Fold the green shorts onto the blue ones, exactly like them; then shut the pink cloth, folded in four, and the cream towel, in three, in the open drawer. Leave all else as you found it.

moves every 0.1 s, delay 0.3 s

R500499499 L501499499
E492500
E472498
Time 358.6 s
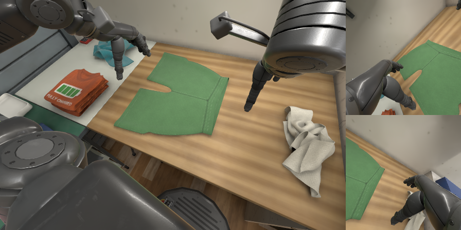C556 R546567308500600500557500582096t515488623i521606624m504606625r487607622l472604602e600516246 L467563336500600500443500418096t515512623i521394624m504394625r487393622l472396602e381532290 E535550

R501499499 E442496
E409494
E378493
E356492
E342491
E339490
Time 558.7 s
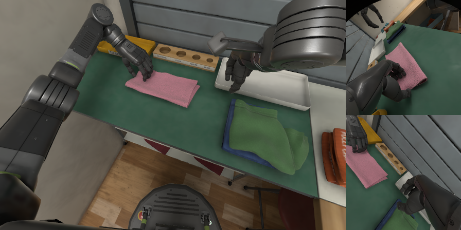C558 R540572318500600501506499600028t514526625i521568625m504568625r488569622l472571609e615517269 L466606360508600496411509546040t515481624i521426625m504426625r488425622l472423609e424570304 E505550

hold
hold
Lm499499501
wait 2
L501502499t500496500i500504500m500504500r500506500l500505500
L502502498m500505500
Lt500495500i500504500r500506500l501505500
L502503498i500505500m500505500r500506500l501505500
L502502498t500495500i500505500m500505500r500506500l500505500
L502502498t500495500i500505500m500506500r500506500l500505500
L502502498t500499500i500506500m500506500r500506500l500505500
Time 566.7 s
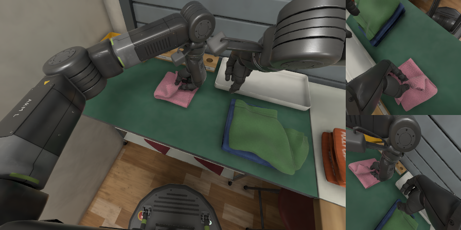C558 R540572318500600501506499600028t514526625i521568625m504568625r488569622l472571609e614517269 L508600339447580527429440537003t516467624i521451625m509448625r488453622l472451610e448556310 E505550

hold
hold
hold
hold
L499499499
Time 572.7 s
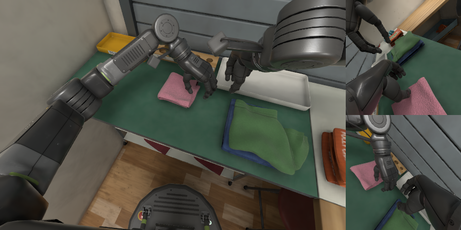C558 R540572318500600501506499600028t514526625i521568625m504568625r488569622l472571609e615517269 L521596331513599493412514546041t515481624i521425625m504425625r487425621l473423609e436574305 E505550

L478491512
L476492514
L474493515
L474495514
L476498512
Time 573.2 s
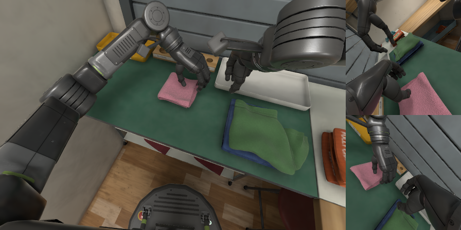C558 R540572318500600501506499600028t514526625i521568625m504568625r488569622l472571609e615517269 L512591337513599493412514545041t515481624i521425625m504425625r487425621l473423609e433571305 E505550

L478500511501499500500
L479503511
L480507510e491497499
L480511510
L482512509
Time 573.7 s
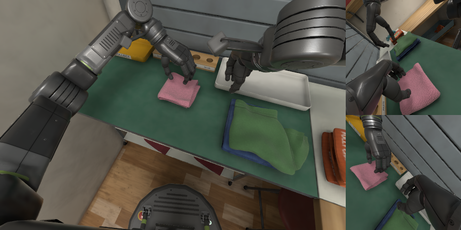C558 R540572318500600501506499600028t514526625i521568625m504568625r488569622l472571609e615517269 L503591343513599494412514545042t515481624i521425625m504425625r487425621l473423609e428569305 E505550

L484512508
L488510505
L492507503
L495503501
hold
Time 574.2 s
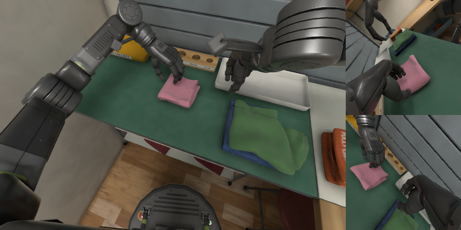C558 R540572318500600501506499600028t514526625i521568625m504568625r488569622l472571609e615517269 L495597347513599494412514545042t515481624i521425625m504425625r487425621l473423609e425570304 E505550

hold
L500499499
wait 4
L501499499
hold
hold
hold
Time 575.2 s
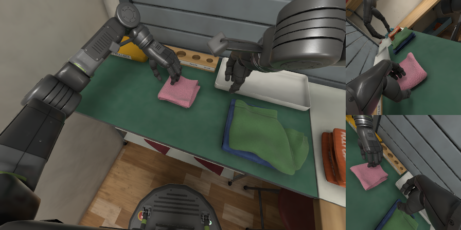C558 R540572318500600501506499600028t514526625i521568625m504568625r488569622l472571609e615517269 L494598348513599494412514545042t515481624i521425625m504425625r487425621l473423609e425570304 E505550

L500500499
L501505498
L502512497
L503517497
L503517497
L502512498
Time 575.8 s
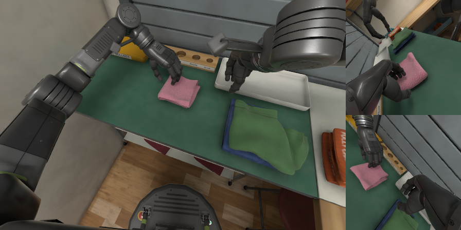C558 R540572318500600501506499600028t514526625i521568625m504568625r488569622l472571609e615517269 L494600347513599494412514545042t515481624i521425625m504425625r487425621l473423609e425571303 E505550

L501506499
L500504499m500499501
Li501499500r500499501
Lm500498501
L500502499i501498500
